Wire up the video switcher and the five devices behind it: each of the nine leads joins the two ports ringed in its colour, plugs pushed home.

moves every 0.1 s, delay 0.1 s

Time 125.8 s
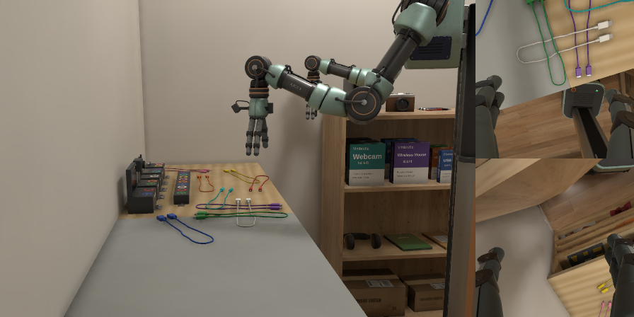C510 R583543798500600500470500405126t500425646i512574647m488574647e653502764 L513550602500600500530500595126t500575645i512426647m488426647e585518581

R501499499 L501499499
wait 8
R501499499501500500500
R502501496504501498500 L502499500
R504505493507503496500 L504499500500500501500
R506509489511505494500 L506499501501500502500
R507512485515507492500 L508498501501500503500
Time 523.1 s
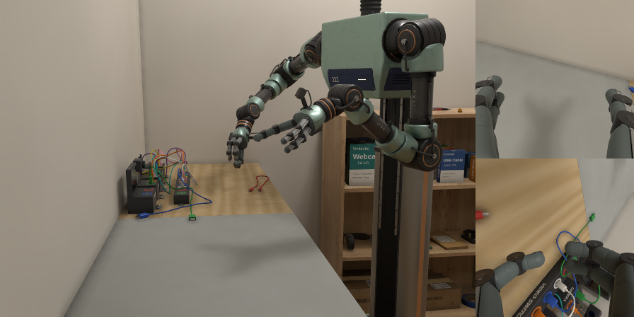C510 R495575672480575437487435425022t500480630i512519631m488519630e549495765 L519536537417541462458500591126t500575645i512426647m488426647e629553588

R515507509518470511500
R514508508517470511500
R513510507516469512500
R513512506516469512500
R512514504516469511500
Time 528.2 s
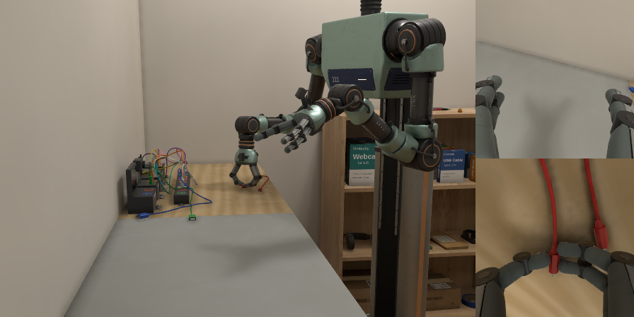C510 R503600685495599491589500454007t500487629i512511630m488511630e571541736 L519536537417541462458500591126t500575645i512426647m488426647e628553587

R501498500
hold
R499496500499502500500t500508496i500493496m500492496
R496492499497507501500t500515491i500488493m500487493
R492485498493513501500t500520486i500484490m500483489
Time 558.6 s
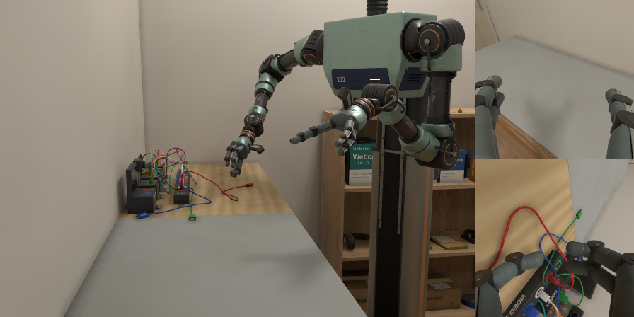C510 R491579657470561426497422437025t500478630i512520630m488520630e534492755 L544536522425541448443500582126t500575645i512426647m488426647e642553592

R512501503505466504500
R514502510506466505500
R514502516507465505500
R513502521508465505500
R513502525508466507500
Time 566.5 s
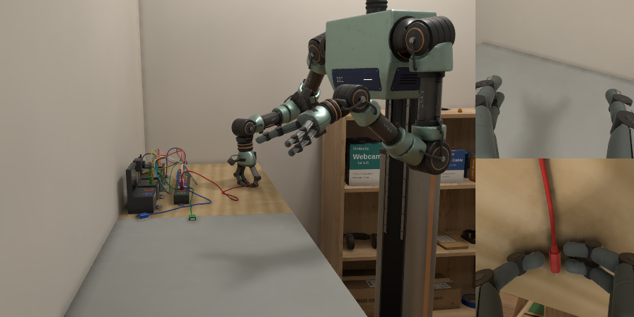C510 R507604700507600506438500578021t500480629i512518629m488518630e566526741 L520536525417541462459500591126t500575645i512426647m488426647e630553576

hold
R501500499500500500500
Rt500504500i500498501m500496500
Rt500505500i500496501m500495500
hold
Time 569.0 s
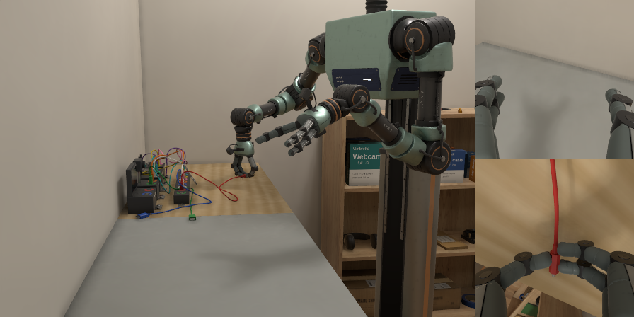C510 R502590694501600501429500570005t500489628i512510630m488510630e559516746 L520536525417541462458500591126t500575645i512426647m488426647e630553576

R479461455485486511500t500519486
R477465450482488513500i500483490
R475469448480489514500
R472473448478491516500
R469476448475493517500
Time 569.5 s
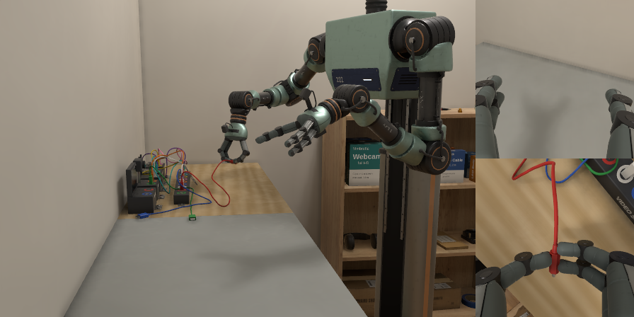C510 R488573668481593468415500553004t500489628i512510630m488510630e553516745 L520536525417541462458500591126t500575645i512426647m488426647e630553576

R465480451474497518500
R460483453473500520500
R456488459473504521500
R455493466474508521500
R453499472476512522500
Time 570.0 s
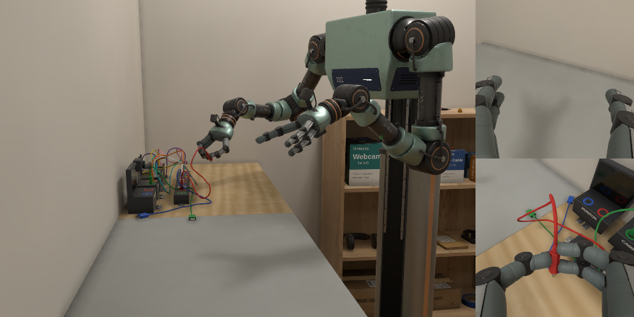C510 R466564644453557433417495555004t500489628i512510630m488510630e558534730 L520536525417541462458500591126t500575645i512426647m488426647e630553576

R452503478478517522500
R452507483481522520500
R453511487484525518500
R463512491490522513500
R472513495494520508500
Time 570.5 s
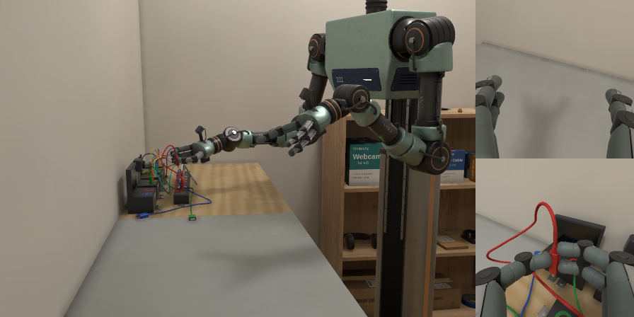C510 R441566636418515445444492582004t500489628i512510630m488510630e562550699 L520536525417541462458500591126t500575645i512426647m488426647e630553576

R477511497496517506500
R479510497497516505500
R482510498498515504500
R484511499500516502500
R485511500501515500500
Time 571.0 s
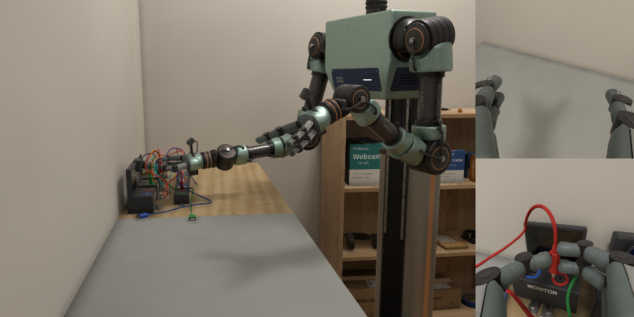C510 R429571635405505470470493595004t500489628i512510630m488510630e557551682 L520536525417541462458500591126t500575645i512426647m488426647e630553576

R485511500500515500500
R485511499501515500500
R486511499502516499500
R489510499502515499500
R493507498502512499500
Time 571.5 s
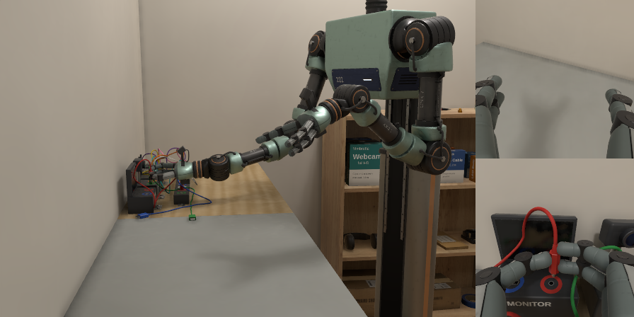C510 R421577635400506497497491600004t500489628i512510630m488510630e549548668 L520536525417541462458500591126t500575645i512426647m488426647e630553576

R497504498502507499500
R499501500501503499500
hold
hold
hold
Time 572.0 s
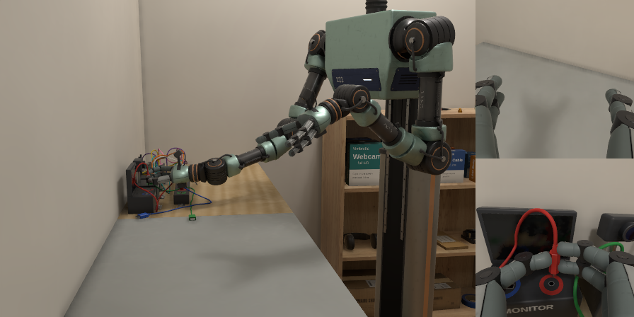C510 R420579635400507504503489599004t500489628i512510630m488510630e546546665 L520536525417541462459500591126t500575645i512426647m488426647e630553576

R501501500499497500500
R501503500499494500500
R501504500499492500500
R501505500499492500500
R501504500499495500500
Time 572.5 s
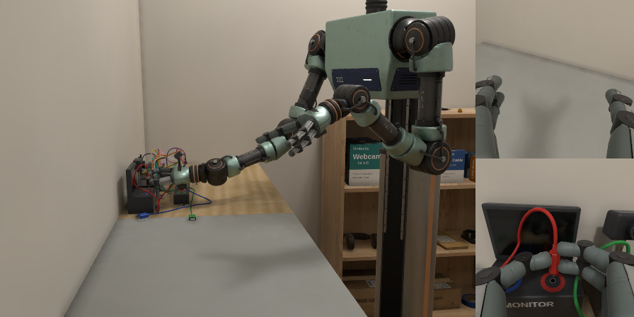C510 R420581635400508494493490599004t500489628i512510630m488510630e546547668 L520536525417541462459500591126t500575645i512426647m488426647e630553576

R501503501
R500502501
R500502500
R500502500
R501503501
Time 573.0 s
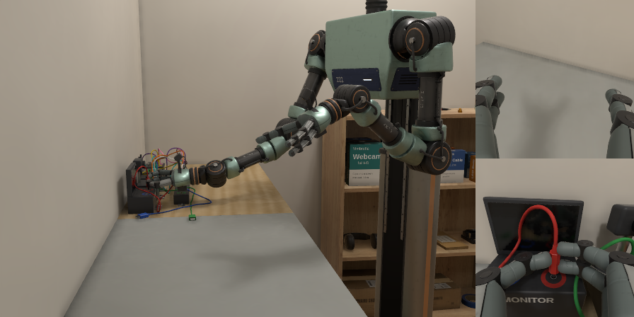C510 R420582634401507493492491599004t500489628i512510630m488510630e545546668 L520536525417541462459500591126t500575645i512426647m488426647e630553576

hold
hold
hold
R500501501
R501501501
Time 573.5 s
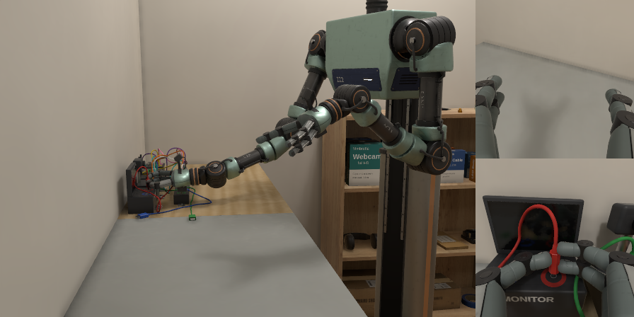C510 R420582635401507493492491599004t500489628i512510631m488510630e545546668 L520536525417541462458500591126t500575645i512426647m488426647e630553576

R502501501
R502502501
R501502501
R501503501
hold
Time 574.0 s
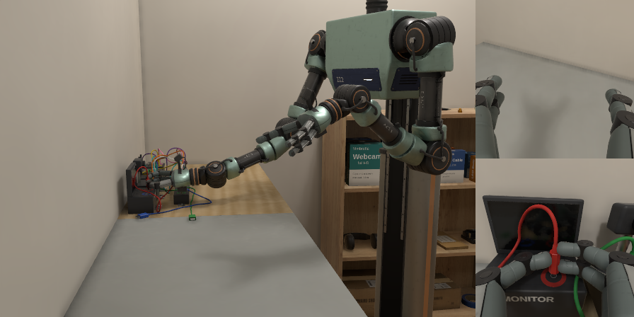C510 R420582635401507493492491599004t500489628i512510631m488510630e545546668 L520536525417541462459500591126t500575645i512426647m488426647e630553576

hold
R501504501
R502506501500500501500
R502507501
R502509501500499501500
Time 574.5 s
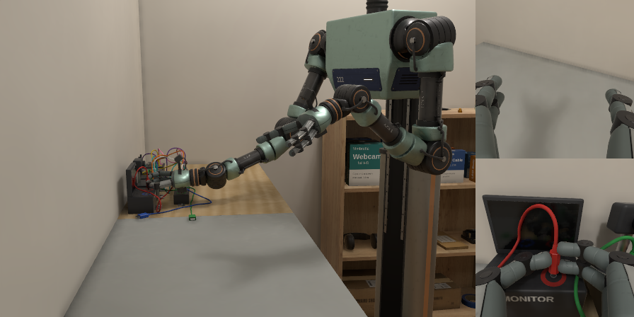C510 R420583635400506493492491599004t500489628i512510631m488510630e544546668 L520536525417541462459500591126t500575645i512426647m488426647e630553576

R502509501
R502510501
R502512501
R502513501500500499500
hold
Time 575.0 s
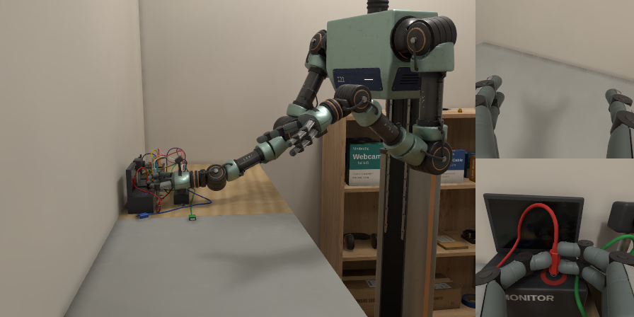C510 R420583635400504492492491599004t500489628i512510631m488510630e543545667 L521536525417541462459500591126t500575645i512426647m488426647e630553576

hold
hold
R502514501
R501515500
hold
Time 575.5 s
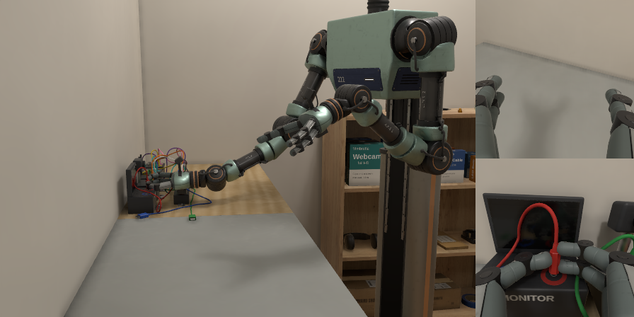C510 R420584634400504492492491599004t500489628i512510631m488510630e542544667 L521536525417541462459500591126t500575645i512426647m488426647e630553576

R502515501
hold
hold
hold
R501506501
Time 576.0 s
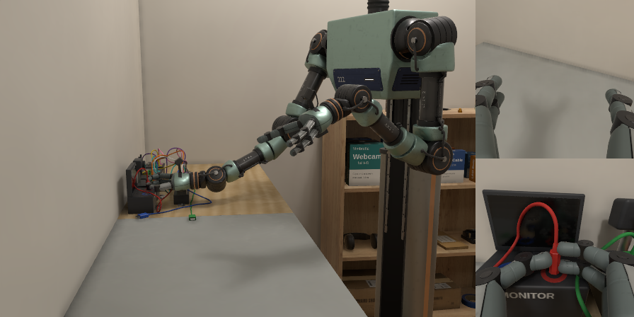C510 R420584634400504492492491599004t500489628i512510631m488510630e542544667 L521536525417541462459500591126t500575645i512426647m488426647e630553576

R501500500
R501498500
R501497500
hold
hold
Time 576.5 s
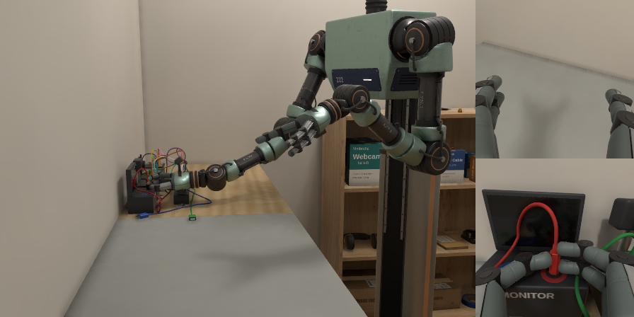C510 R420584634400506492492491599004t500489628i512510630m488510630e544546668 L520536525417541462458500591126t500575645i512426647m488426647e630553576

hold
Rt500519487
R501499500t500514491i500488492m500487492
Rt500502498i500499498m500498498
R502499500t500494501i500506500m500506500
R505498501t500493501i500507500m500507500
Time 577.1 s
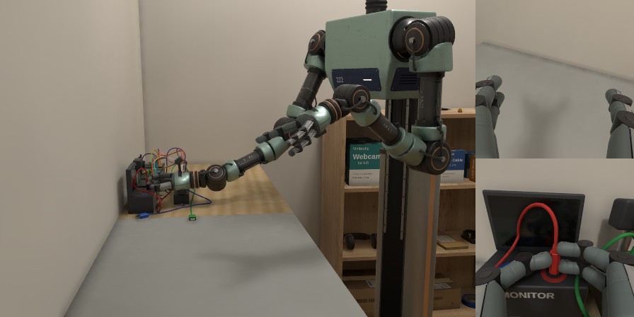C510 R420584634400505492492491599006t500488628i512511631m488511631e544546668 L520536525417541462458500591126t500575645i512426647m488426647e630553576

R509497501t500493502i500507500m500507500
R516495502t500497501i500503500m500505500
R522491502
R529491503m500499500
R534491503t500501500m500499500
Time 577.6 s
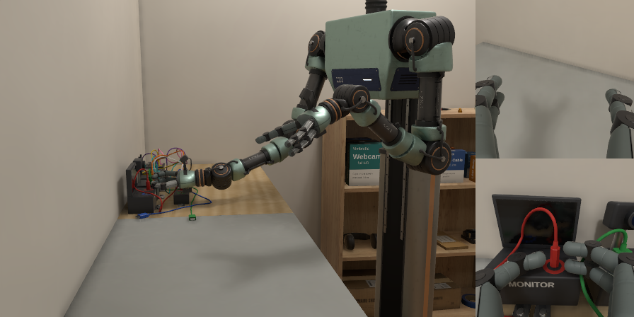C510 R427582635400506492492491599020t500481630i512518630m488519631e555550671 L520536525417541462458500591126t500575645i512426647m488426647e630553576

R538491503
R538489504499500501500m500499500
R529487503496501501500
R520484502493501501500
R518479503488502500500
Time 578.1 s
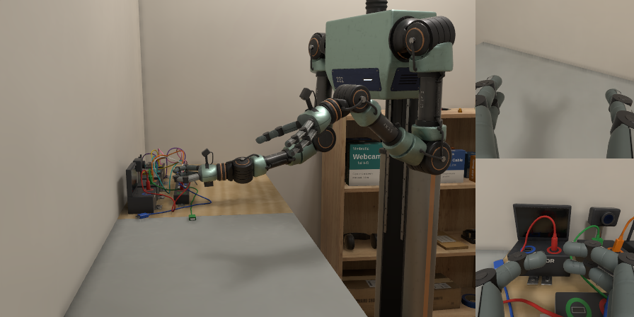C510 R444576636400505493492494600018t500482630i512518630m488517630e573553674 L520536525417541462458500591126t500575645i512426647m488426647e630553576

R523474507482503500500
R529469515475506499500
R532469524472508498500
R531475535471511497500
R528485544472515496500
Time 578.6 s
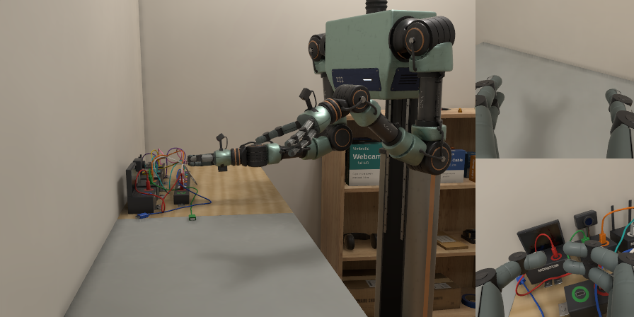C510 R458563644400506500502533594018t500482630i512518630m488517630e591552677 L520536525417541462459500591126t500575645i512426647m488426647e630553576

R522496551475518495500
R518503556478520494500
R515509559482521492500
R513514559485522491500
R512518558487523491500
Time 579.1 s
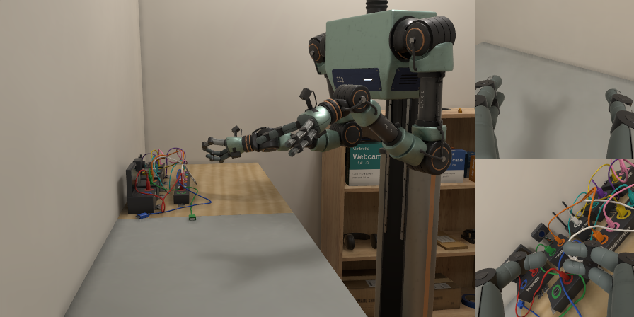C510 R469564672407523527536565567018t500482630i512518630m488517630e595551691 L520536525417541462459500591126t500575645i512426647m488426647e630553576

R511521557489523491500
R510521549490520491500
R509519539492517491500
R507515528494513492500
R506510519496509494500
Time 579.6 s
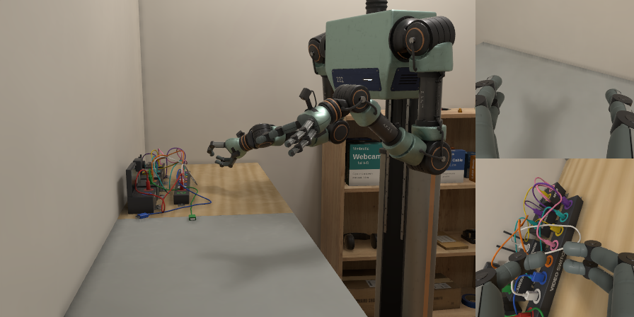C510 R474575698425544550564567537018t500482630i512518630m488517630e586548708 L520536525417541462459500591126t500575645i512426647m488426647e630553576

R504505509498505497500
R502501503
hold
hold
hold
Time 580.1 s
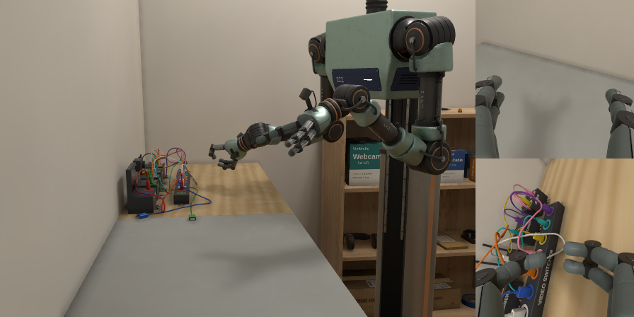C510 R475577701430548553569565531018t500482630i512518630m488517630e585548710 L520536525417541462459500591126t500575645i512426647m488426647e630553576

B500500501
B501505510
B501514527
B502523545
B502529557
B502532562
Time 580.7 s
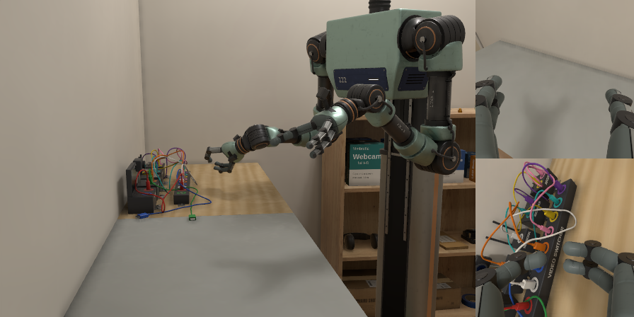C510 R471577677425548545565565539018t500482630i512518630m488517630e579548698 L536536508422541453448500586126t500575645i512426647m488426647e639553570

B502531561
B502525549
B501516534
B501507516
R499501504499500500500 B504504513
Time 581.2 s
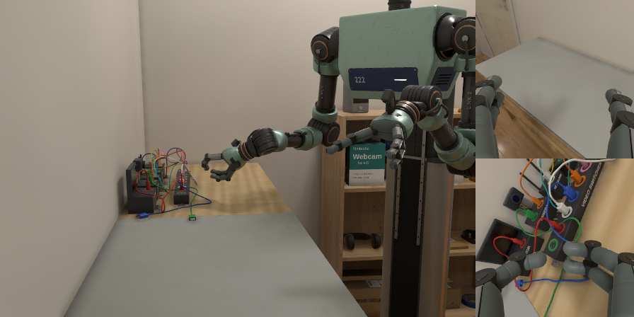C510 R471577643419548533558565549018t500482630i512518630m488517630e574548681 L562536485430541442436499577126t500575645i512426647m488426647e653553564

R498501503 B510507526
B517514544
B522519558
B524521562
B522520559
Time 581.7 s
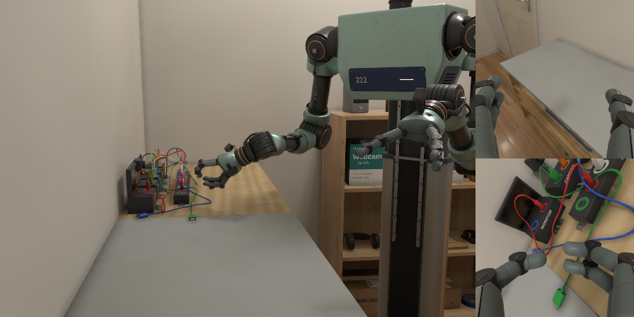C510 R466577607414548519550565557018t500482630i512518630m488517630e563548661 L581536466440541431424500565126t500575645i512426647m488426647e660553558

B518516549
B511510532
B505504515
hold
hold
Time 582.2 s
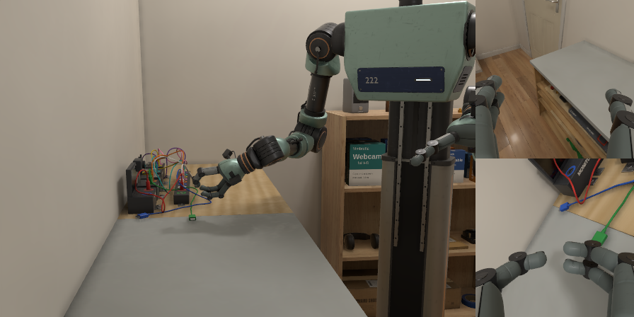C510 R468577584413548511544565562018t500482630i512518630m488517630e557548647 L596536455448541426418500557126t500575645i512426647m488426647e664553555

hold
hold
hold
hold
hold
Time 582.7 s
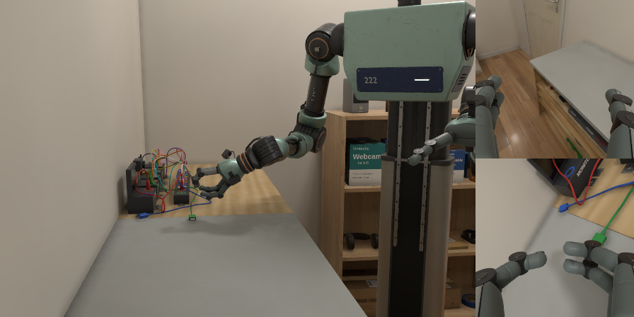C510 R467577584413548511544565562018t500482630i512518630m488517630e557548647 L595536455448541426418500557126t500575645i512426647m488426647e664553555

hold
R505493501497500497500t500494500i500505500m500505500
R509486501494501493500m500506500
R512480501492501489500i500505500
R512480502492501486500
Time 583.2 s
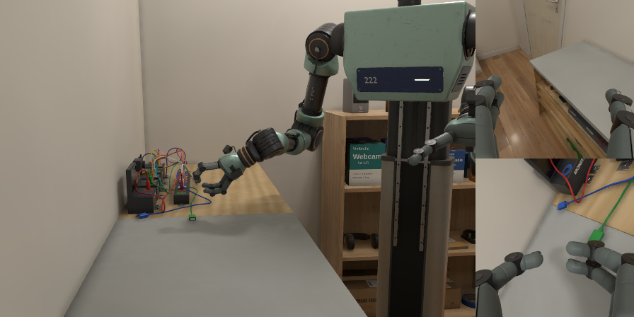C510 R470573584418556508550566556028t500477630i512522631m488522630e552545652 L595536455448541426418500557126t500575645i512426647m488426647e664553555

R508484504495502483500i500501500
R502490505497503481500
R495498507500505479500
R489507509501507477500
R485516510499509474500
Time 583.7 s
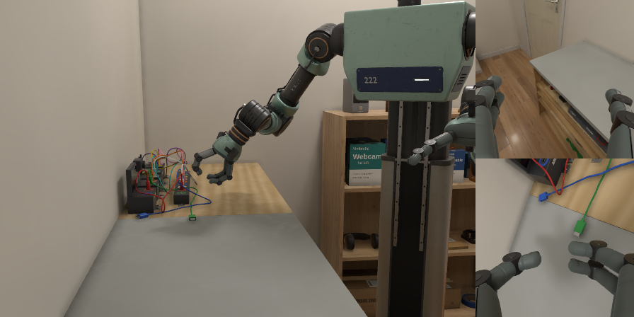C510 R470571587442581509573547549030t500476630i512523631m488523631e524530658 L595536456448541425418500557126t500575645i512426647m488426647e664553555

R484523511496511472500
R484531511491514471500
R485536510487515472500
R489535507485514477500
R493531505485512482500
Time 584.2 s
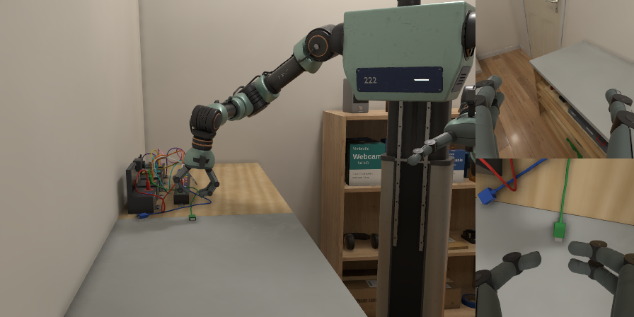C510 R463588592489599502596510524030t500476630i512523631m488523631e510516658 L595536456448541426418500557126t500575645i512426647m488426647e664553555

R497525504488509488500
R500517502491507492500
R502509501
hold
hold
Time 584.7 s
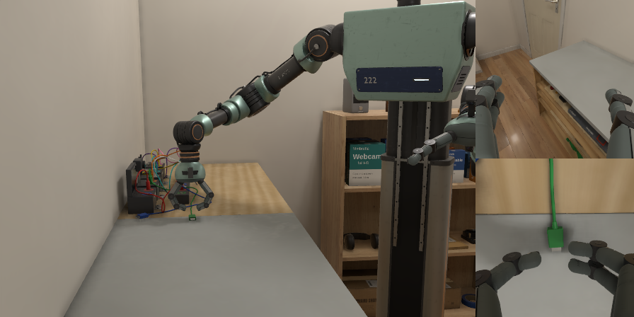C510 R462596593501599490599500513030t500476630i512523631m488523631e511517658 L595536456448541425418500557126t500575645i512426647m488426647e664553555

hold
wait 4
R501506507500499500500
R501512513499498500500
R501515512
R501512505500499500500
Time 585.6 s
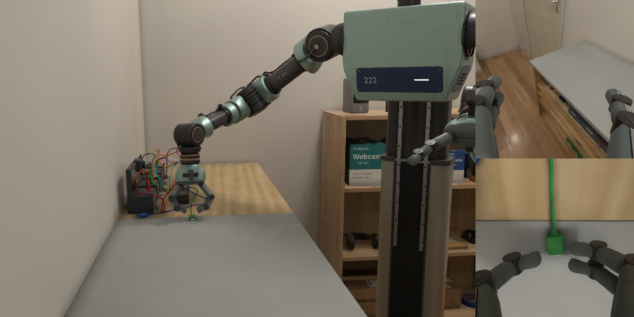C510 R462599596502599489599500515030t500476630i512523631m488523631e512517659 L595536455448541426418500557126t500575645i512426647m488426647e664553555

R501509500
R501505499
R501503500
hold
hold
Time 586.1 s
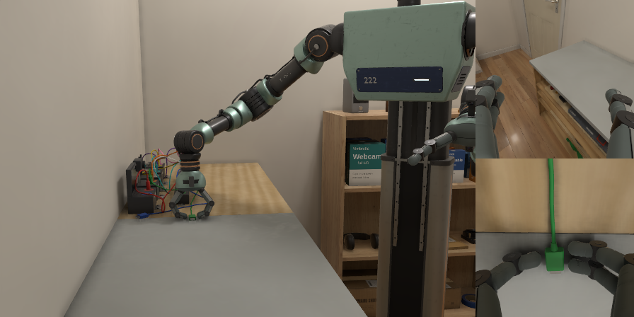C510 R462603597502599489599500516030t500476630i512523630m488523631e513521657 L595536455448541426418500557126t500575645i512426647m488426647e664553555

hold
hold
R501500500t500506500i500496501m500495500
hold
Ri500496501m500495500
Rt500503500i500496501m500495500
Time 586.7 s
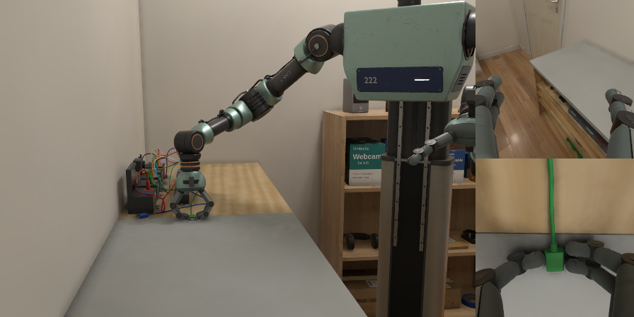C510 R462603597502599490599500516020t500481630i512519630m488519631e513521657 L595536456448541425418500557126t500575645i512426647m488426647e664553555

Ri500496501m500495500
Rt500497500i500496501m500501500
Rt500499499i500501500m500499499
Rt500502498i500500499m500498498
Rt500505497i500499499m500496498
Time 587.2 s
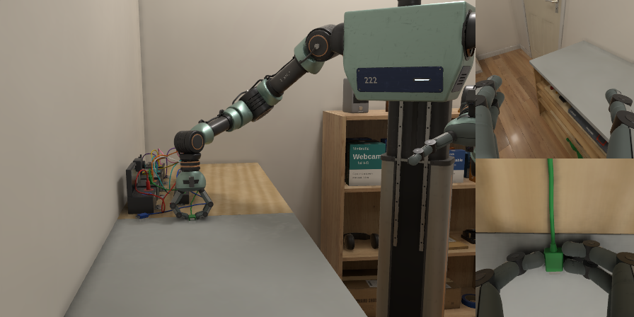C510 R462604597502599490599500516019t500481629i512516629m488517630e513521657 L595536455448541425418500557126t500575645i512426647m488426647e664553555

Rt500504498
R501498501i500498500
R501495501
R501491500m500496499
R501488500t500503500m500497500
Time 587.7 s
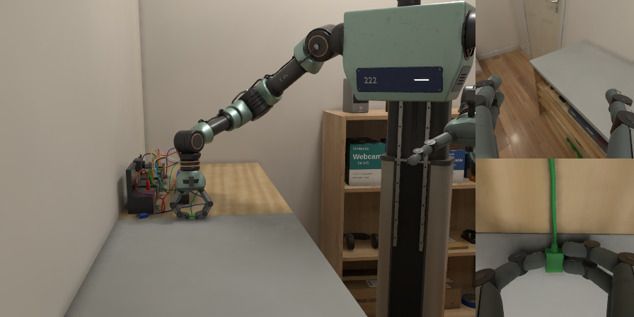C510 R462602597502599489599500516017t500482628i512516630m488516630e512519658 L595536456448541425418500557126t500575645i512426647m488426647e664553555

R501490500t500502500
R502494500
hold
Rt500503499i500498500
hold
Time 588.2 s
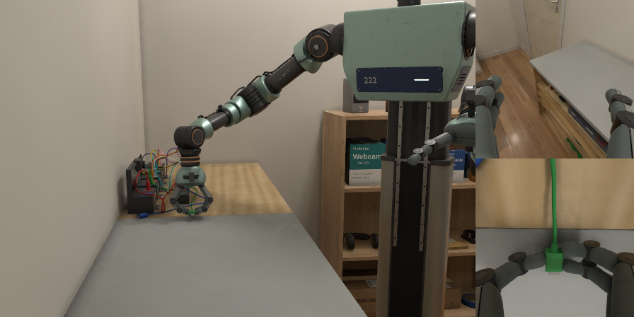C510 R462600597502599489599500516017t500482629i512516630m488516631e511517659 L595536456448541425418500557126t500575645i512426647m488426647e664553555

R504497501501499501500t500506497i500495498m500494497
R510493501504496502500t500511494i500491495m500489494
R519489504509493503500t500515492i500488494m500487493
R528485508513491504500
R536483516516488506500
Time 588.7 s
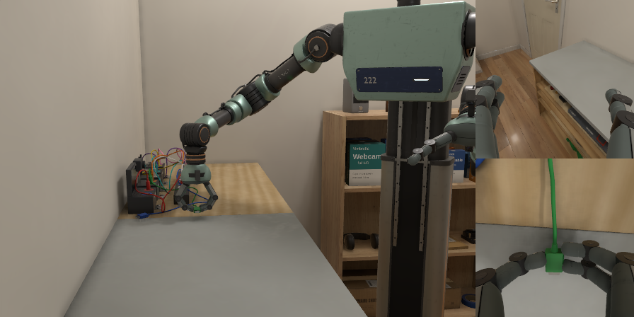C510 R469596599498600501597501524015t500483629i512515630m488515630e512515662 L595536456448541425418500557126t500575645i512426647m488426647e664553555

R543481524520486508500t500517490i500487493m500485492
R545482532522486510500t500518489i500485492m500483491
R543482539522486511500t500520486i500483490m500482489
R538483545521486512500
R532483549520486512500
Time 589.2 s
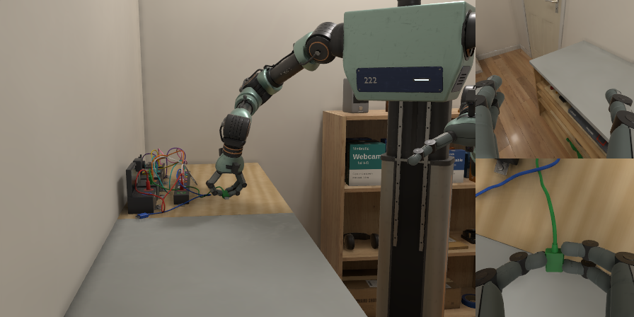C510 R489587617476591533587505549015t500483629i512515630m488515630e515508671 L595536456448541425418500557126t500575645i512426647m488426647e664553555

R523484551520486514500
R513484552520486516500
R501484551519485518500
R487486544517483520500
R474490534514481520500
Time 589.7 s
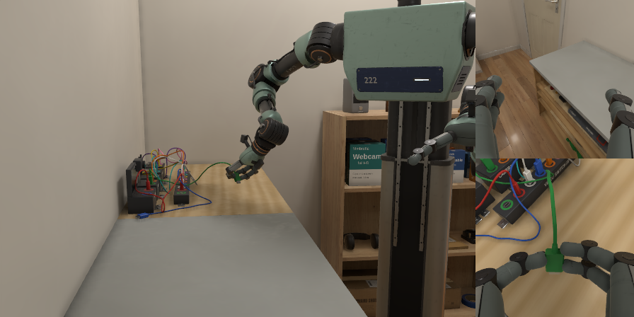C510 R492579643440564548567508573014t500483629i512514630m488515630e524500682 L595536456448541425418500557126t500575645i512426647m488426647e664553555

R464493524512480520500
R455497513511478520500t500519488i500486491m500483490
R451501504510477518500m500482490
R446504498510475517500t500520486i500485490m500481489
R445508493510474515500
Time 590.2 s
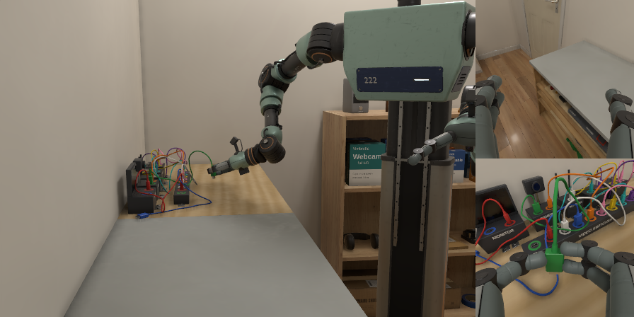C510 R468578648409530527530508595014t500483629i512514630m488515630e532502686 L595536456448541425418500557126t500575645i512426647m488426647e664553555

R449511491509476513500
R459512492508481509500
R470511494507486506500
R480509496506490504500
R490505498504495502500
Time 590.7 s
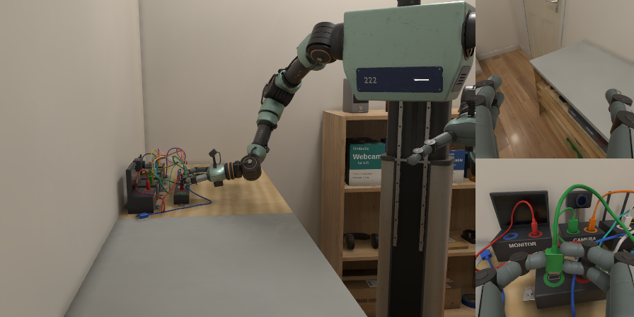C510 R448583645401513500499495600014t500483629i512514630m488515630e536512682 L595536456448541425418500557126t500575645i512426647m488426647e664553555

Rt500518488i500486491m500482490
Rt500517490i500487494m500485493
R500499500t500516490i500488494
R500499500
R501502500500499500500
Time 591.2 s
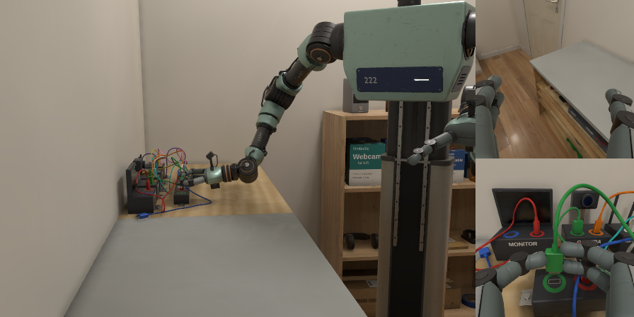C510 R447584644401513498498494600014t500483629i512514630m488515631e536513682 L595536456448541425418500557126t500575645i512426647m488426647e664553555

R501508500500498499500
R501510500
R501507500500499500500
R500504501
R499502500t500518489i500486493m500484492
